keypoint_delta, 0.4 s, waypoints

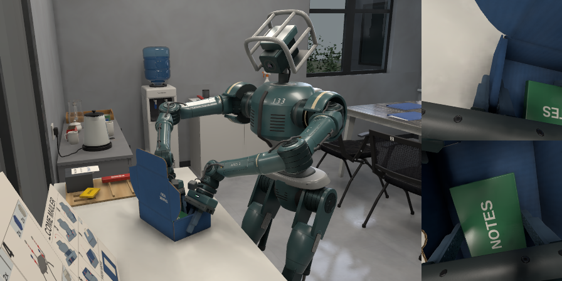R -150 616 1251, 12 98 -13, -77 1 -64, 92. L -85 605 1135, -44 82 -36, -63 0 77, 9. Base. Camera 635, 0 26 97, 100 2 0

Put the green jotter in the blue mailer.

R500502501511501508488500490 L500500500503499497497499504 B500500500
